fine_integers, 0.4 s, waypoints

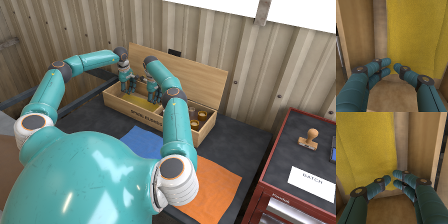R 664 71 50, 17 -1 -99, 96 -20 17, 3, tips 0 -11 145, 12 9 147, -12 10 147. L 695 237 49, 17 -5 -99, -96 20 -17, 5, tips 0 12 145, 12 -10 146, -12 -10 146. Base. Camera -280 -339 789, 74 27 -62, 36 -93 2
66431,7127,5001,23442,19055,1934,313,0,-1063,14508,1152,949,14666,-1152,971,14705,69472,23664,4941,-19104,23594,-2171,464,0,1172,14531,1151,-995,14648,-1152,-1008,14643,0,0,0

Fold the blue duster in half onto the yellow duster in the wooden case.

66181,7178,3017,23567,19161,1737,352,0,-1083,14516,1151,982,14679,-1152,958,14708,69238,23732,2857,-19188,23678,-2076,523,0,1205,14532,1151,-1019,14670,-1151,-1032,14665,-7,-7,0
